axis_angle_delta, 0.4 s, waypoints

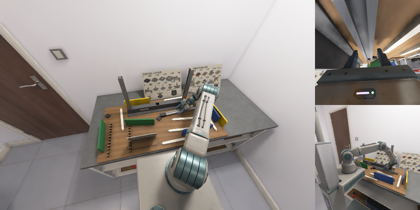R 572 -183 46, -5 71 -71, -100 -6 0, 54. Base. Head -11 49. Camera 0 134 855, 64 -13 -76, -20 -98 0

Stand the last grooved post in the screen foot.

position: 0.0 0.0 -1.6; rotation: -0.79 -0.38 -0.48 0.1
base: 0.0 0.0 0.0
head: 0.1 0.0
